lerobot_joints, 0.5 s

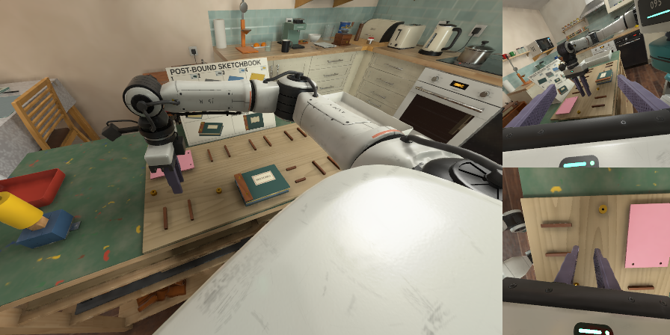R joints 86 31 -82 92 -93 91 3, 500 -119 67, 3 7 -100, 84 -54 -1, 32. L joints 31 45 -4 91 132 -90 104, 439 196 251, -4 -100 -7, -96 6 -27, 128. Torso joints 350. Base. Head -45 46. Camera 127 -56 460, 49 -49 -72, -70 -71 0
{"right_j1.pos": 85.7, "right_j2.pos": 31.2, "right_j3.pos": -82.2, "right_j4.pos": 91.5, "right_j5.pos": -93.3, "right_j6.pos": 91.5, "right_j7.pos": 2.7, "right_grip.pos": 25, "left_j1.pos": 31.2, "left_j2.pos": 44.6, "left_j3.pos": -3.9, "left_j4.pos": 91.3, "left_j5.pos": 132.4, "left_j6.pos": -90.4, "left_j7.pos": 103.5, "left_grip.pos": 100, "t1.pos": 349.9, "forward.pos": 0.0, "left.pos": 0.0, "turn_left.pos": 0.0, "pan.pos": -44.6, "tilt.pos": 46.1}

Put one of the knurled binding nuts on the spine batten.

{"right_j1.pos": 88.0, "right_j2.pos": 10.6, "right_j3.pos": -85.0, "right_j4.pos": 61.4, "right_j5.pos": -93.9, "right_j6.pos": 92.9, "right_j7.pos": -43.7, "right_grip.pos": 25, "left_j1.pos": 31.2, "left_j2.pos": 44.6, "left_j3.pos": -3.9, "left_j4.pos": 91.4, "left_j5.pos": 132.4, "left_j6.pos": -90.4, "left_j7.pos": 103.5, "left_grip.pos": 100, "t1.pos": 349.8, "forward.pos": 0.0, "left.pos": 0.0, "turn_left.pos": 0.0, "pan.pos": -44.5, "tilt.pos": 46.1}
